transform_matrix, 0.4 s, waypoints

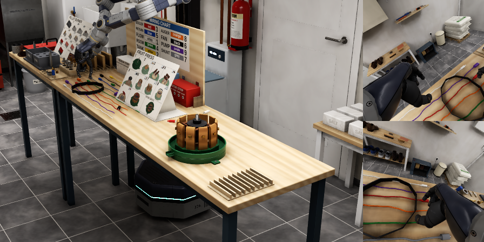R 466 -249 58, 10 24 -96, 92 -39 0, 28, tips 15 17 125, 15 77 125, 6 44 74, -10 40 66, -21 39 60. L 559 -49 206, -7 -25 -97, -96 27 0, 29, tips 15 -16 124, 15 -77 125, 6 -43 75, -10 -40 66, -21 -39 59. Base. Camera 1754 2586 979, -53 -76 -37, -82 58 -1
right matrix: 0.379 0.920 0.105 0.466 0.887 -0.393 0.242 -0.249 0.263 0.001 -0.965 0.058; gripper: 0.028; thumb: 0.015 0.017 0.125; index: 0.015 0.077 0.125; middle: 0.006 0.044 0.074; ring: -0.010 0.040 0.066; little: -0.021 0.039 0.060
left matrix: -0.258 -0.964 -0.070 0.559 -0.931 0.267 -0.248 -0.049 0.257 0.001 -0.966 0.206; gripper: 0.029; thumb: 0.015 -0.016 0.124; index: 0.015 -0.077 0.125; middle: 0.006 -0.043 0.075; ring: -0.010 -0.040 0.066; little: -0.021 -0.039 0.059
base: 0.000 0.000 0.000

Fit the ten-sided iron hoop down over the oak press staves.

right matrix: 0.379 0.920 0.105 0.465 0.887 -0.393 0.242 -0.249 0.263 0.001 -0.965 0.050; index: 0.014 0.076 0.125; middle: 0.006 0.043 0.075
left matrix: -0.293 -0.953 -0.073 0.538 -0.922 0.302 -0.241 -0.054 0.251 -0.003 -0.968 0.049; gripper: 0.027; index: 0.015 -0.076 0.125
